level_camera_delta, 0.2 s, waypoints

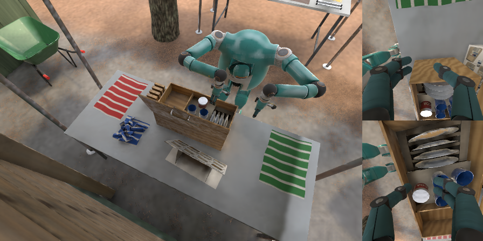R 201 1067 762, -1 100 -1, -55 -1 -84, 44, tips 0 -31 145, 12 30 146, -12 30 146. L 458 1073 656, -1 100 0, -55 -1 -84, 44, tips 0 31 145, 12 -30 146, -12 -30 147. Base. Camera 1382, -3 87 49, 100 3 0

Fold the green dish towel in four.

R501500500500500499499t500500500i500500500m500500500 L500500500500501500499t500499500i500500500m500500500 B499512500
